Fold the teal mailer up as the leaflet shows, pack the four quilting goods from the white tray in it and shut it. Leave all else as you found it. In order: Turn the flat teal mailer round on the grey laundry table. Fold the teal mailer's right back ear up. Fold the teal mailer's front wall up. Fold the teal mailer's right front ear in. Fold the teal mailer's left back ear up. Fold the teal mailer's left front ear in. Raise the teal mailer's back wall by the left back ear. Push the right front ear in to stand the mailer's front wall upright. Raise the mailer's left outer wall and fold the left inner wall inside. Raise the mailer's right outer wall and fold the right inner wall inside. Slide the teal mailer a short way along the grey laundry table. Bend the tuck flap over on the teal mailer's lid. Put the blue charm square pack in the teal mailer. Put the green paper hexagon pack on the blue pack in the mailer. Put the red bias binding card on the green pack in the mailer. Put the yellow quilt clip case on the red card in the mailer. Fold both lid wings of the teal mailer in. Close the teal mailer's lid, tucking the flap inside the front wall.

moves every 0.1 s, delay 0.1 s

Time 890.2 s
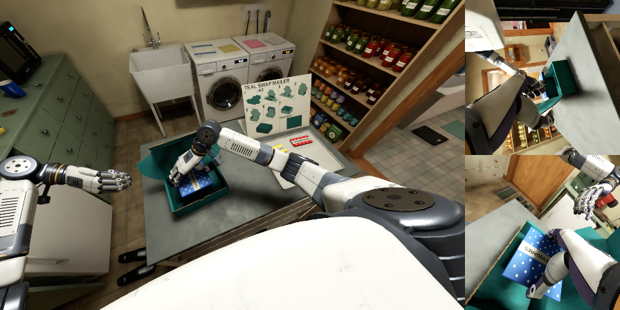C553 R460639328501600500411501454096t514480619i521615618m504615619r487616616l472612597e555610320 L399624321547562563420500560057t515489625i521417625m504417625r488417622l473414609e383606234 E477553

hold
R500517503
R500534505
R500545503
R500544501
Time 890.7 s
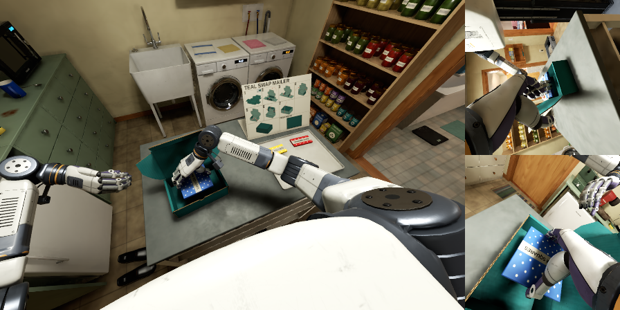C553 R460647330500600500411501454096t515480618i521615618m504615619r488615616l472612597e555612318 L399624321547562563420500560057t515489625i521417625m504417625r488417622l473414609e383606234 E477553

R500545500
R500543500
R500531500
R500518500
R500506500
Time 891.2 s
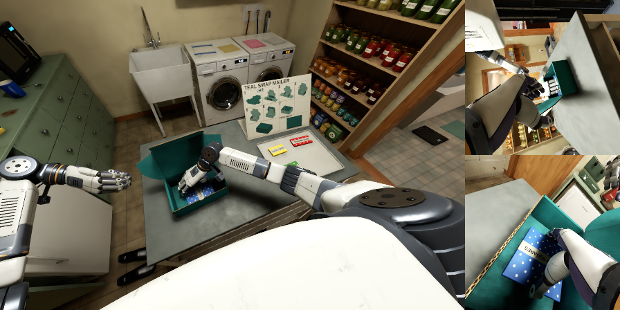C553 R460667330501600500411501454096t515480618i521615618m504615619r488615616l472612597e554617313 L399624321547562563420500560057t515489625i521417625m504417625r488417622l473414609e383606234 E477553

hold
Rt499527506i499485504m501489502r500494503
hold
R500501500
Rt499515505i500493503m500495501r500497501
Rt500501500i500501500m500501500r500500499
Rt500498499i500503498m500503498r500503498l500502498
R500501500t501496498i500504497m500504497r500504497l500504496
Rt501492495i500506495m500506495r500505496l500508493
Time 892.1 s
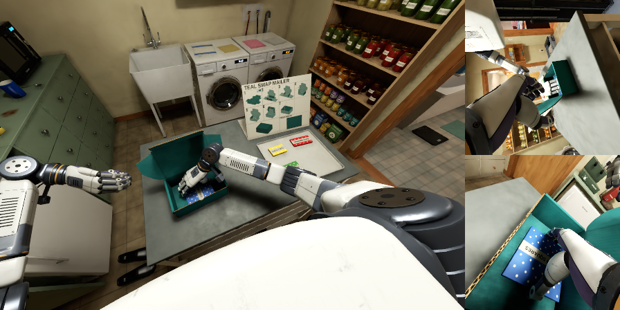C553 R460668330500600500411500454096t515478617i521617616m504617618r487617615l472612597e554617312 L399624321547562563420500560057t515489625i521417625m504417625r488417622l473414609e383606234 E477553

Rt499493495i500507495m500506496r500506495
Ri500504498m500504498r500505497l499506495
Rt499499499i500500501l499504496
R501488501
R502467501i500499501l500501499
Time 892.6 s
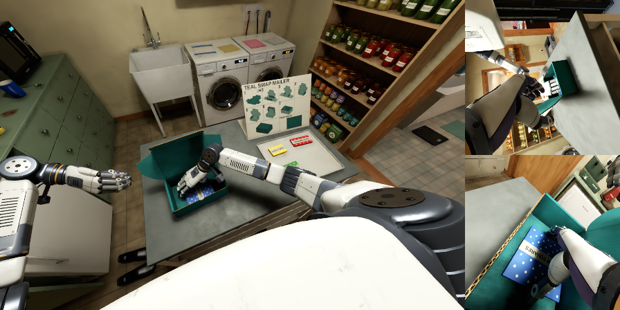C553 R460668330500600500411500454096t515470612i521624612m504624613r487624610l471619590e554617312 L399624321547562563420500560057t515489625i521417625m504417625r488417622l473414609e383606234 E477553

R503449502
R505444502
R511448505
R520457509499502500500
R529469513499507500500
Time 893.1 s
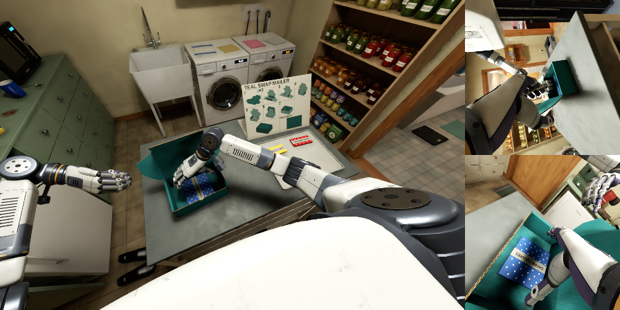C553 R462646331500600501411500454096t515470612i521623613m504624614r487624610l471620589e557612318 L399624321547562563420500560057t515489625i521417625m504417625r488417622l473414609e383606234 E477553

R536483515499514500500e534496495
R542493517500518499500e541498489
R548497520500518499500
R552498522500518500500
R552498521500518500500
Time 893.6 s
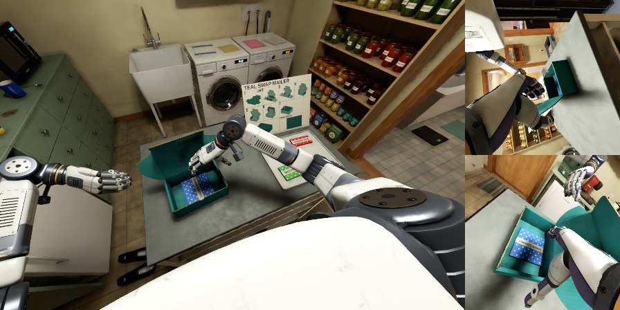C553 R481637339500600500403500475096t515470612i521623613m504624614r487624610l471620589e575609316 L399625321547562563420500560057t515489625i521417625m504417625r488417622l473414609e383606234 E477553

R553498522500518500500
R552498522500518500500
R552498522500518499500
R552498521500519499500
R551499518500519500500
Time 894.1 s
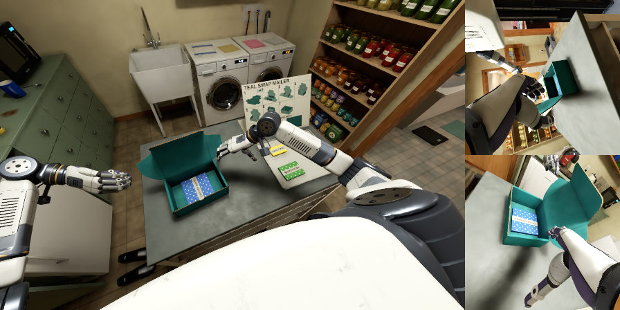C553 R507636349500600500400500506096t515470612i521623613m504624614r487624610l471620589e598601307 L399625321547562563420500560057t515489625i521417625m504417625r488417622l473414609e383606234 E477553

R549502514500519500500
R547504509500520500500
R544506504500520499500e531474475
R542508501500520499500
R540509499500519500500
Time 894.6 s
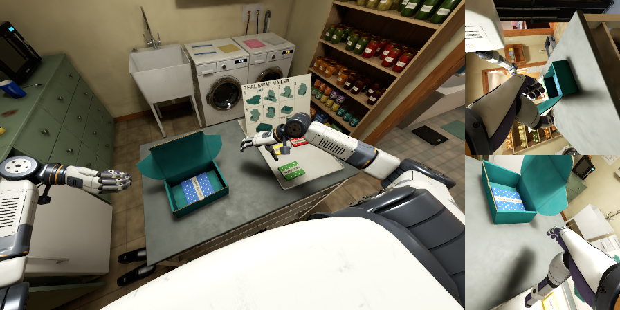C553 R531637356500600500408500540096t515470612i521623613m504624614r487624610l471620589e616588296 L399625321547562563420500560057t515489625i521417625m504417625r488417622l473414609e383606233 E477553

R538508498500519500500
R538508498500519500500
R537509498500520500500e513488474
R537509497500520499500e508507467
R539510497499520499500
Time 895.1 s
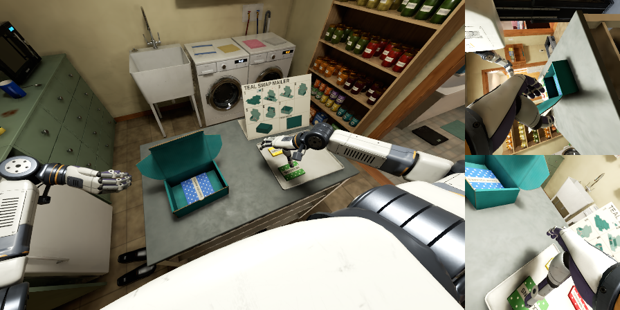C553 R550641355499600500426499568096t515470612i521623613m504624614r487624610l471620589e627574284 L399625321547562563420500560057t515489625i521417625m504417625r488417622l473414609e383606233 E477553

R539509497500519499500
R538509498500519499500
R536508498500518499500
R529507498500515500500
R517504499500509500500
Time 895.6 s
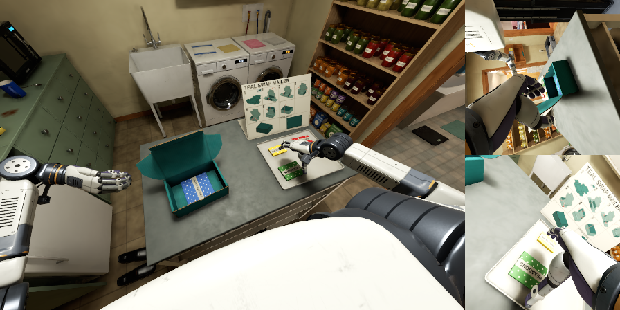C553 R569645354500600500453500588096t515470612i521623613m504624614r487624610l471620589e628583266 L399624321547562563420500560057t515489625i521417625m504417625r488417622l473414609e383606234 E477553

R507502500
hold
hold
hold
hold
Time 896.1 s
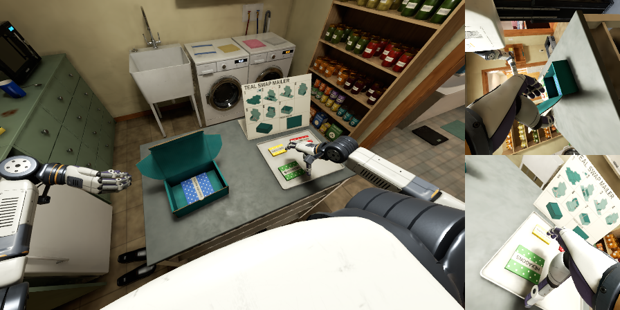C553 R574646353500600500460500592096t515470612i521623613m504624614r487624610l471620589e627585262 L399624321547562563420500560057t515489625i521417625m504417625r488417622l473414609e383606233 E477553

R500517500t500507505i500488508m500489508r500488508l501489510
R500535500t500512507
R500546500t500511507i500487508m500488508r500487508l501489509
R499543500t500507504i500488506m500488506r500488505l500490507
R499531500i500490505m500488504r500489503
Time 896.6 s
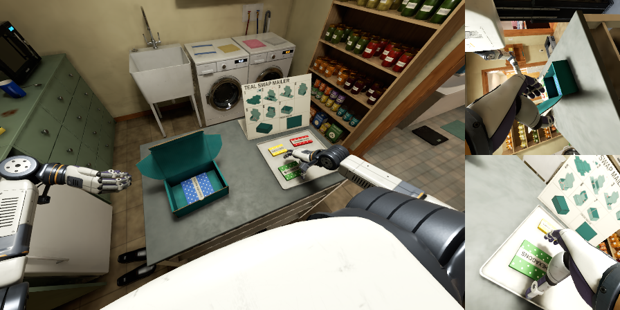C553 R574659354500600500460500592096t515481619i521610621m504612622r487611619l472608600e625589263 L399624321547562563420500560057t515489625i521417625m504417625r488417622l473414609e383606234 E477553

R500518499500501500500t500503501i501496502m500496502r500497502l500495503
R500507500t500506503i500498501m500496501r500496501l500497502
Rt500509504i500497501m500498500
Rt500508502i500497501m500496500
Rt501522503i500488502m500491500r500499500
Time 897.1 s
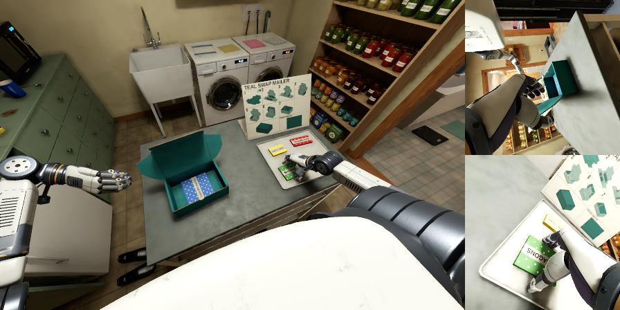C553 R573666354500600500461500592096t515489623i521602626m504604625r487602622l472601604e623594263 L399624321547562563420500560057t515489625i521417625m504417625r488417622l473414609e383606234 E477553

Rt501538503i500479502m500487500
Rt501530504m500486501r500491500l501493503
Rt501532500i499479500m500488500
R500497500i499478500
R500491500t502532498i499477499m501488499r500495500l500496502
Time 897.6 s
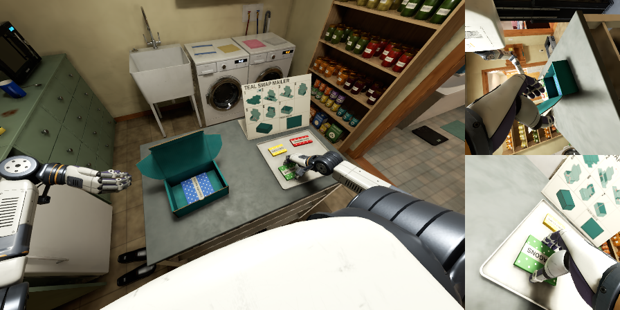C553 R573666354500600500461500592074t515504627i521593627m504594625r487595622l473595607e623594263 L399624321547562563420500560057t515489625i521417625m504417625r488417622l473414609e383606234 E477553

R496477500t502533498r501495500
R489461499i500477499r501495500l500497501
R475455499
R461463500500499500500
R450472503500498500500
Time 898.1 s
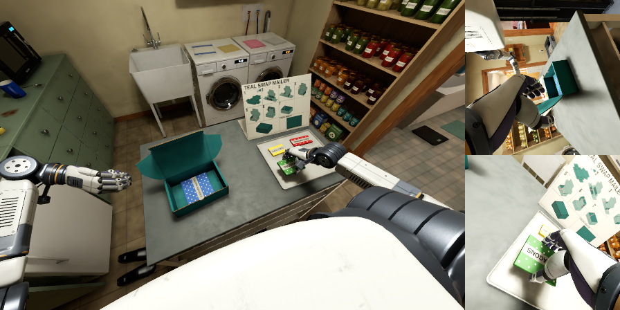C553 R567651353500600500461500592073t515504627i521592626m504593625r488593621l473591608e624590264 L399624321547562563420500560057t515489625i521417625m504417625r488417622l473414609e383606234 E477553

R445478504
R444481505500498500500
R443481504500498500500
R444481503500498500500
R443483501
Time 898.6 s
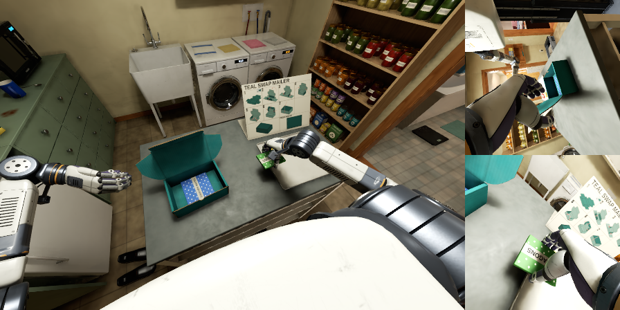C553 R540640355500600500458500591073t516504627i521592626m504593625r488593621l473591608e617599280 L399624321547562563420500560057t515489625i521417625m504417625r488417622l473414609e383606234 E477553

R442487496500498501500
R443491490
R444496484
R445499479500499500500
R446502477
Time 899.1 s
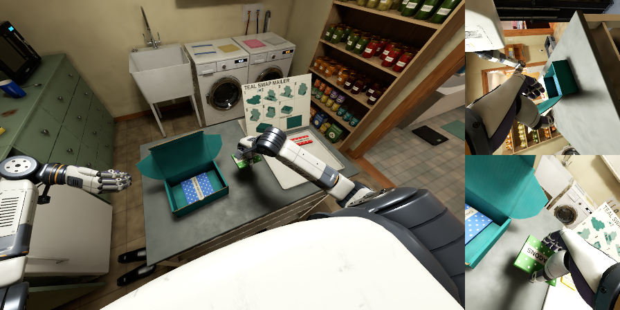C553 R511636351500600500457500590073t516504627i521592626m504593625r488593621l473591608e595613294 L399624321547562563420500560057t515489625i521417625m504417625r488417622l473414609e383606233 E477553

R446503476500499500500
R446503476500499500500
R446503476t500533499m500490500r500495501
R447503476500499500500
R446503475
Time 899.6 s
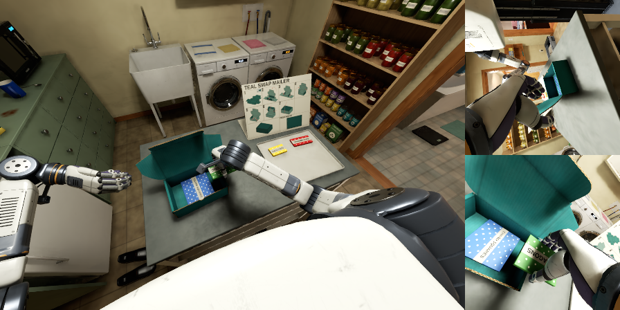C553 R484637339500600500455501589073t515503627i521591626m504592625r488593622l473591608e570624297 L399624321547562563420500560057t515489625i521417625m504417625r488417622l473414609e383606234 E477553

R447503476500499500500
R450502477500499500500i499479499r500497500e455503498
R461502482e466501499
R477501490500499501500
R491501496
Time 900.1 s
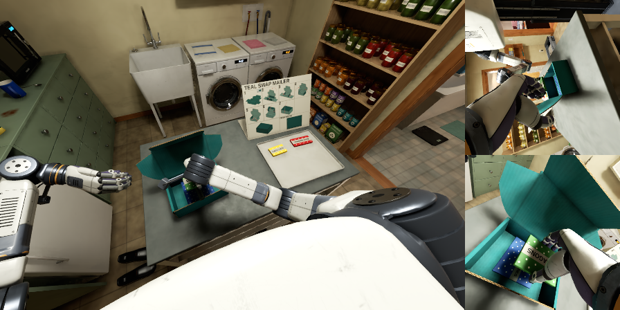C553 R461638329501600500454501589073t515503627i521591626m504592625r488592622l473591608e547627297 L399625321547562563420500560057t515489625i521417625m504417625r488417622l473414609e383606234 E477553

R498500499
hold
hold
hold
R499514500
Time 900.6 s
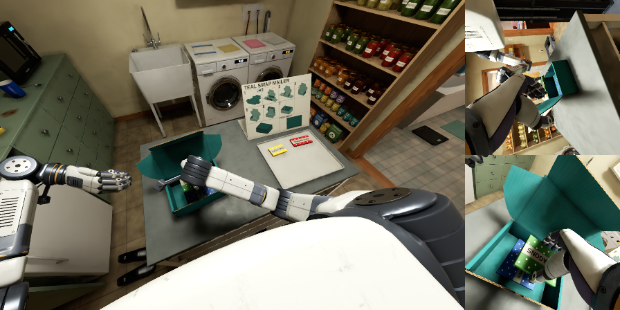C553 R460639328500600499454500589073t515503627i521591626m504592625r487592622l473591608e545627296 L399624321547562563420500560057t515489625i521417625m504417625r488417622l473414609e383606234 E477553

R498528500
R499537500
R499537500
R500538500
R500536500
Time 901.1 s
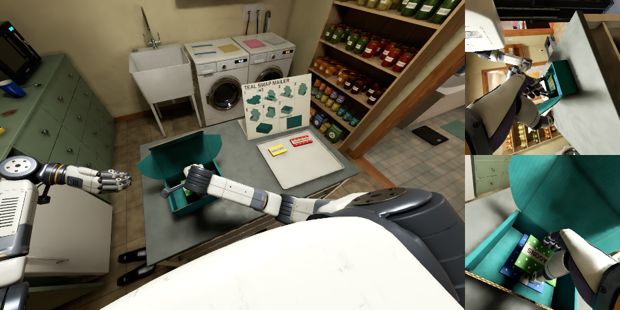C553 R459653328500600499454501589073t515503627i521591626m504592625r487592622l473591608e548629292 L399624321547562563420500560057t515489625i521417625m504417625r488417622l473414609e383606234 E477553

R500527500
R500515500
R500507500
hold
hold
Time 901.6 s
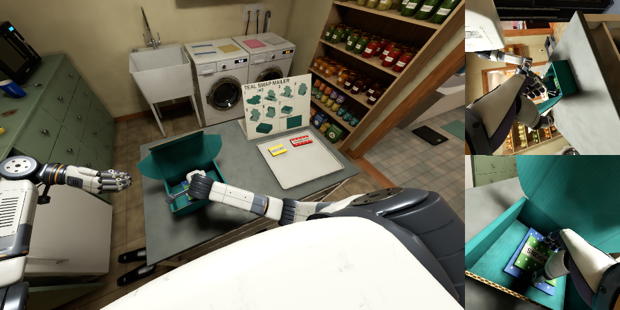C553 R459663328500600500454500589073t515503627i521591626m504592625r487592622l473591608e551630289 L399624321547562563420500560057t515489625i521417625m504417625r488417622l473414609e383606234 E477553

Rt501525500i499484500m500493500
Rt500508501i500495500m500498500r500499500
Rt500499500i500501500m500501500r500501500l500501500
Rt500498500i500502500m500503500r500503500
Rm500502500l500501500
Ri500501500l500501499
R500497500e500498504
R502478501e498496509
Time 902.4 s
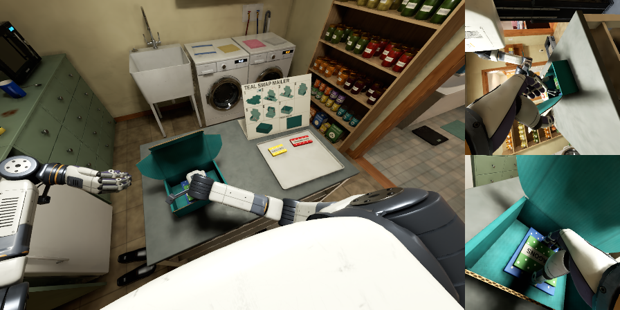C553 R459663328500600500454500589079t515499626i521594626m504594625r487595622l472592608e551630289 L399624321547562563420500560057t515489625i521417625m504417625r488417622l473414609e383606234 E477553

R504455503t500501500e495495513
R509444506t500499500i500503500m500505500r500505500l499507497e494493516
R517446508t500498499i500504500m500506500l499512495e499492517
R531460514500501499500t500495499i500505500l499511495e514492515
R544476520500502499500t500495499l499507497e530493511
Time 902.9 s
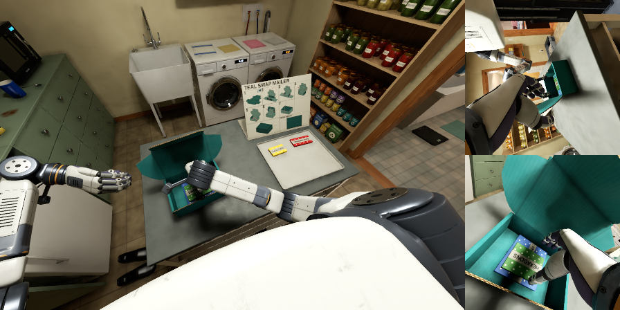C553 R463643330500600500454500589083t515499626i521597626m504598625r487599622l473594608e550628295 L399624321547562563420500560057t515489625i521417625m504417625r488417622l473414609e383606234 E477553

R553488524500503500500e543493506
R555494525t500498499
R555497525500502500500
R554498525500502499500
R554498524500503499500i500500499
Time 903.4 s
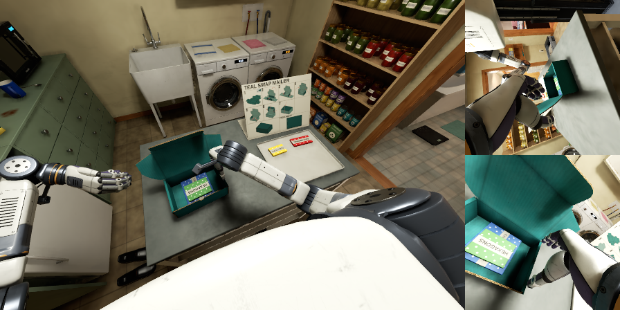C553 R487636341500600500457500590090t515495625i521600626m504600625r487600622l472601604e570624298 L399624321547562563420500560057t515489625i521417625m504417625r488417622l473414609e383606233 E477553

R555498525t500499500
R555498525500502500500
R555498525500502500500i500501500
R553499526500502500500
R552502528500503500500
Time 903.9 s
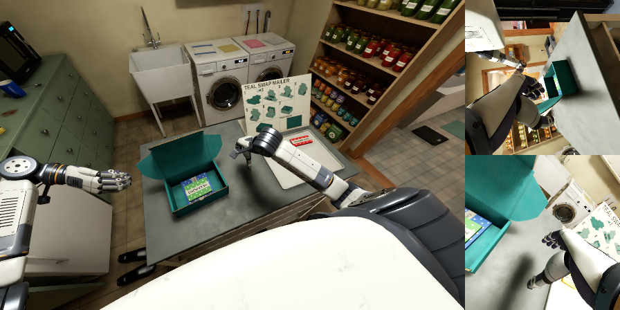C553 R515635353500600500460500592092t515493624i521600625m504600625r487600622l472601604e594614294 L399624321547562563420500560057t515489625i521417625m504417625r488417622l473414609e383606234 E477553

R551504529
R552506531500502500500
R551507531500502500500
R550508531500503500500
R551508532
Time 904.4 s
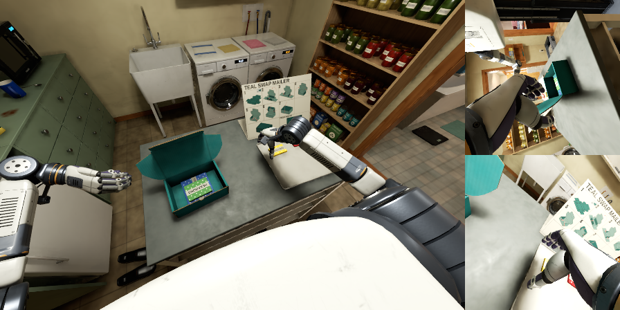C553 R540637368500600499463501593092t515493624i521600625m504600625r487600622l472601604e610602290 L399624321547562563420500560057t515489625i521417625m504417625r488417622l473414609e383606234 E477553

R550507531501502500500
R550507531501502499500
R551508532500502499500
R551507532500502500500
R550507532500502500500
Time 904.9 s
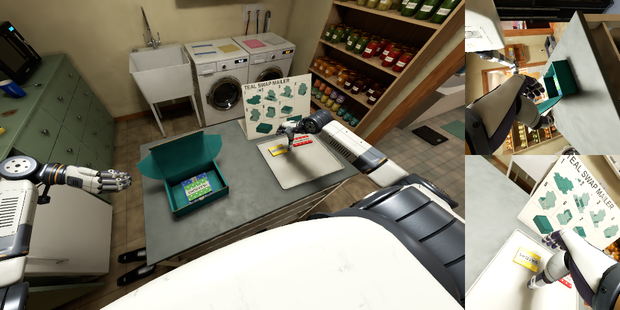C553 R566641383500600499467501594092t515493624i521600625m504600625r487600622l472601604e616594290 L399624321547562563420500560057t515489625i521417625m504417625r488417622l473414609e383606234 E477553

R550507531501503500500
R549507531
R548507530500502500500
R543506527500502499500
R529505519
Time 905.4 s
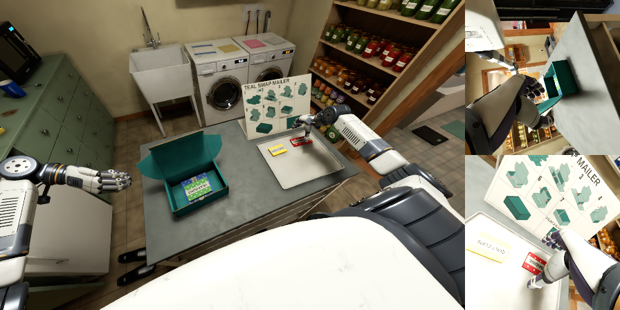C553 R591645399499600499470501595092t515493624i521600625m504600625r487600622l472601604e614592296 L399624321547562563420500560057t515489625i521417625m504417625r488417622l473414609e383606234 E477553

R515502510
hold
R501500500
hold
hold
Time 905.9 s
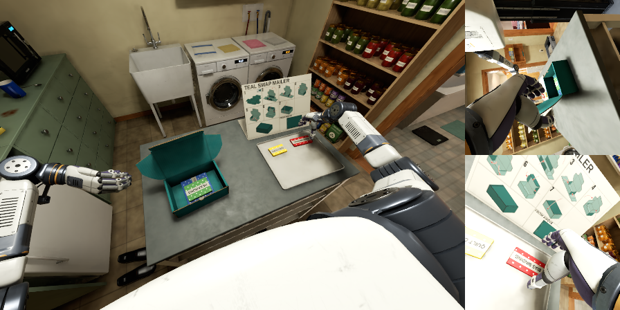C553 R599646404500600499471501596092t515493624i521600625m504600625r487600622l472601604e612592301 L399624321547562563420500560057t515489625i521417625m504417625r488417622l473414609e383606234 E477553

hold
R500517500t500511500i500488500m500488500r500489500l501491504
R501534499t500509502i500495501m500497500r500495500l500495502
R501546499t500503500i500497500m500496500r500498500l500497501
R501543500t500501499i500498499m500496500r500496500l500497501
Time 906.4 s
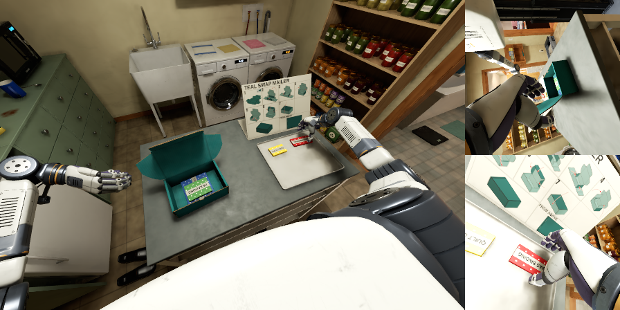C553 R599654404500600499471501596077t515501626i521593626m504594625r487593622l473594608e609594301 L399624321547562563420500560057t515489625i521417625m504417625r488417622l473414609e383606234 E477553

R500532500t500504498i500498499m500495500r500496500l500498501
R500518500t500501499i500497500m500495500
R500507500t500503500i500497500r500498500
Rt500513500i500490500m500495499
Rt501526499i500485500m500492500
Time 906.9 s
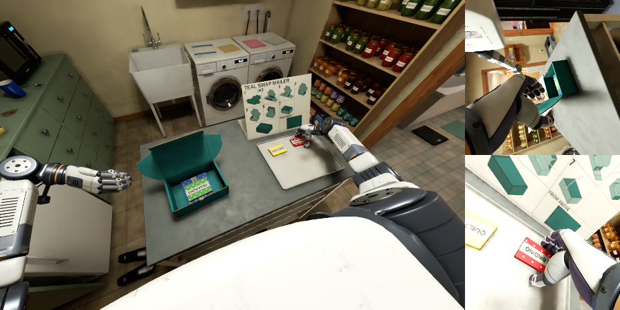C553 R599666404500600500471501596071t515504624i521590625m504590625r487590622l473591609e604600302 L399624321547562563420500560057t515489625i521417625m504417625r488417622l473414609e383606234 E477553

Rt500499500i500501500m500499500
Rt500491500m500503501
Rt499486499i500508499
Rt500497499i500502499m500499500l500499500
Rt500511500i500489500m500490500r500489500l500488501
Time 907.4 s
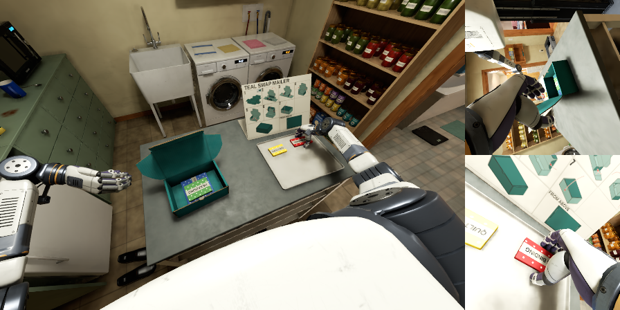C553 R599666404500600500471501596068t515505624i521589625m504587625r487589622l473591609e604600302 L399624321547562563420500560057t515489625i521417625m504417625r488417622l473414609e383606234 E477553

Rm500490500
Rt500507500i500496500m500497500r500492499l500494500
Rt501517498i500492499m500495499r500495499l500497499
Rt502532492i499484497m500492498
Rt503539489i499479497m500489498r500495499
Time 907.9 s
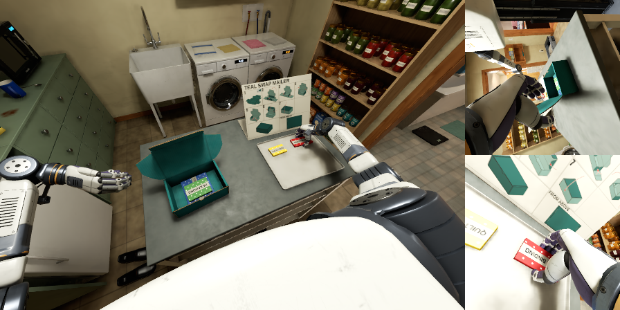C553 R599666404500600500471500596051t516514624i521580625m504581625r487580622l473579609e604600302 L399624321547562563420500560057t515489625i521417625m504417625r488417622l473414609e383606234 E477553

R500497500t502536490
R501490500t502537488i500476495m501486497r501494499l500497500
R497476498t501534490i500477495m501487497
R490461494t500529493i500481497m501489498r501496500
R478459487500499500500t499525495i500485498m500491499
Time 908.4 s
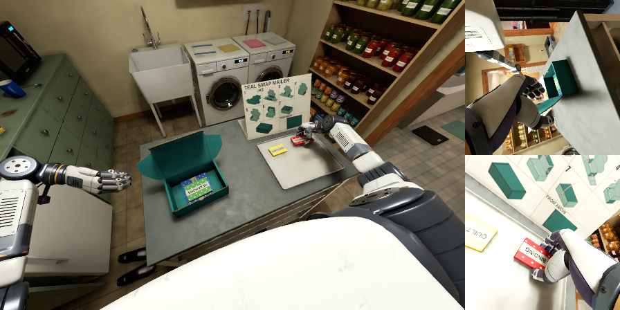C553 R598660403501600499471501596049t516516624i521579625m504580625r488580621l473575609e606598301 L399624321547562563420500560057t515489625i521417625m504417625r488417622l473414609e383606233 E477553

R465468479t499521496i500488498m500493499r500497500
R457480473500498501500t498516497i500490499m500494499r500498500
R453487471500498501500t499513498i500492499m500495499
R453490470500497501500t499513498
R452490470t500518497i499489499m500494499
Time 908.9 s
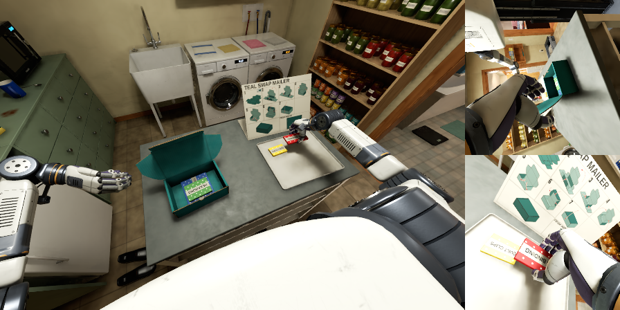C553 R580647392500600500469500595050t515514624i521579625m504580625r488580622l473575609e615594293 L399624321547562563420500560057t515489625i521417625m504417625r488417622l473414609e383606234 E477553

R453490470499498500500t501525495i499486498m500492498r500497500
R453490471499498500500t501527494i499485498
R453490471500498500500t501528494m501491498r500496499
R453490471500498500500t501527494
R453490471500497501500
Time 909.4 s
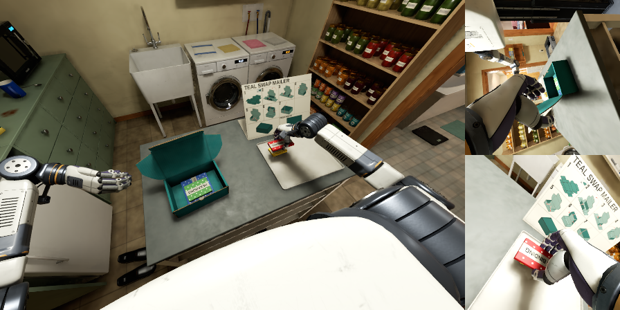C553 R556642377501600500466500594049t515515624i521579625m504579625r487580622l473575609e615596288 L399624321547562563420500560057t515489625i521417625m504417625r488417622l473414609e383606234 E477553

R453490471t500526495m500492499
R453490471499498500500t500524495i500486498
R453490470499498500500
R452491471499497500500t500522496i500487498m500493498r501497500
R452493472t500521496i500488498
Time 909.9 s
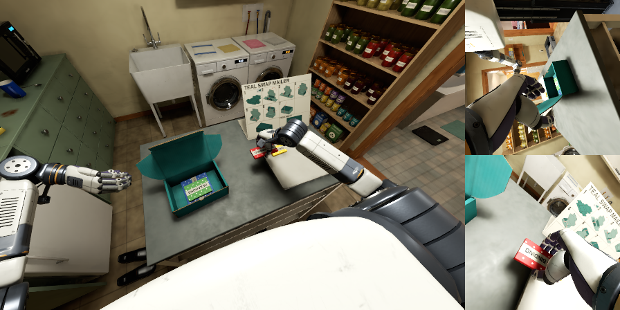C553 R533637362500600500462500593049t515515624i521579625m504579625r487579621l473575609e608604290 L399624321547562563420500560057t515489625i521417625m504417625r488417622l473414609e383606234 E477553

R451495473500498500500t500520497r500498500
R451498474500498500500i500489499m501494499
R449501475500498500500
R449502477500498500500t500523496i500488499
R449503477500498500500
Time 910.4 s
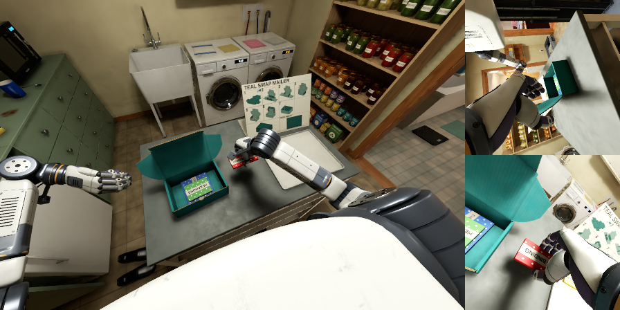C553 R508636349500600500459500591050t515514624i521579626m504579625r487580622l473575609e591616295 L399624321547562563420500560057t515489625i521417625m504417625r488417622l473414609e383606234 E477553

R449503477499498500500
R449503476499498500500
R449503476500498500500
R449503476500498501500t501521496i499488498m500493499
R449503477500498501500
